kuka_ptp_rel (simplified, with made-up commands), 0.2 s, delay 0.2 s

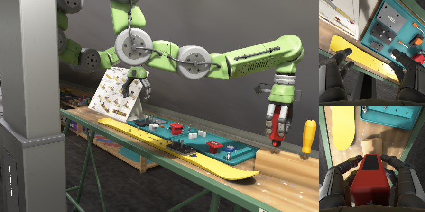R joints 32 9 57 39 130 133 87, 504 -463 1006, -1 -1 -100, 98 20 -1, 41, tips 19 -29 146, 18 28 146, -18 29 147, -18 -27 147. L joints 8 -23 77 56 124 142 -124, 469 250 1010, 0 0 -100, 49 -87 0, 94, tips 18 55 147, 18 -55 147, -18 -55 147, -18 55 147. Torso joints 829. Base. Camera -359 -856 1249, 65 73 -20, 75 -66 4

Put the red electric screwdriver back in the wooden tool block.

R: PTP_REL {A1 -0.04, A2 -0.09, A3 3.90, A4 -1.52, A5 -3.02, A6 4.24, A7 -2.99}
R: GRIP(62.3)
R: SET_thumb({thumb_x 0.0, thumb_y -2.7, thumb_z 0.0})
R: SET_index({index_x 0.0, index_y 3.0, index_z -0.2})
R: SET_middle({middle_x 0.0, middle_y 3.1, middle_z -0.2})
R: SET_ring({ring_x 0.0, ring_y -3.1, ring_z -0.2})
L: GRIP(94.2)
